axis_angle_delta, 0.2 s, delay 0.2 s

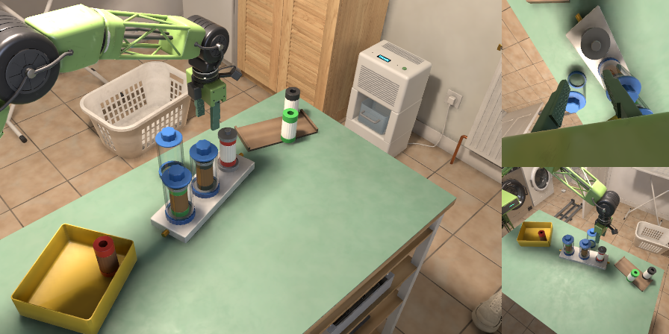R 1057 102 193, 1 0 -100, -8 -100 0, 58. Base. Camera 409 -748 1054, 50 52 -69, 74 -67 3

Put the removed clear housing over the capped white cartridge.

position: -6.6 5.1 0.4; rotation: 0.01 0.08 1.00 2.8
base: 0.0 0.0 0.0
